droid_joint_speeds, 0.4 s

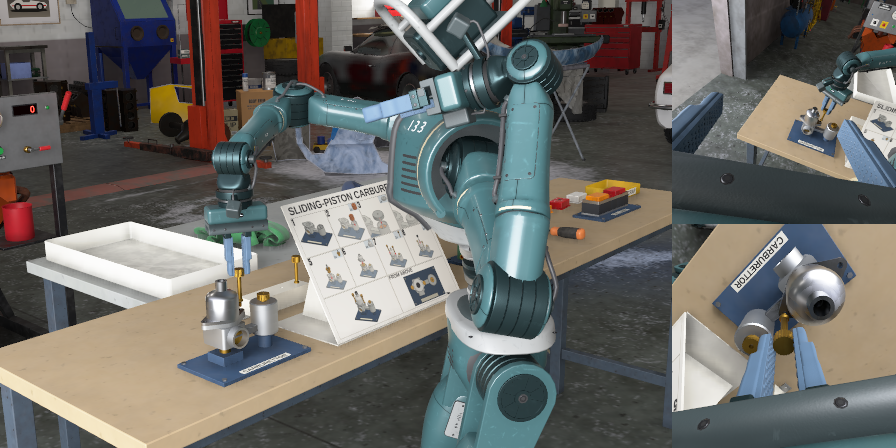R joints 100 27 -107 101 -83 77 -34, 441 -81 181, 0 0 -100, 96 27 0, 19. L joints 10 67 92 143 -50 99 28, 188 294 512, 84 -46 -29, -49 -87 -7, 110. Torso joints 485. Base. Camera 308 1535 659, -3 -97 -24, -100 4 -2

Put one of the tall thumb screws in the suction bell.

[-0.03, 0.00, -0.03, 0.01, -0.06, -0.05, 0.02, 1.00, 0.00, 0.00, 0.00, 0.00, 0.00, 0.00, 0.00, 0.00, 0.000, 0.000, 0.000, 0.000]
